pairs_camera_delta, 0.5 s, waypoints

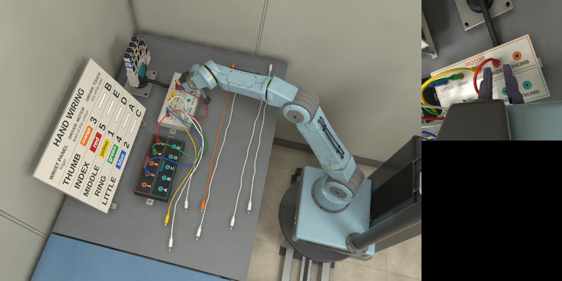R -118 -209 1455, -61 10 79, 40 -82 42, 19. Base. Camera 1296, 1 -43 -90

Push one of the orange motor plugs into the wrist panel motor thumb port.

position x=+55 y=-5 z=-25 rotation rx=+8.6 ry=+8.2 rz=-18.9 | base forward=+0 left=+0 turn_left=+0.0
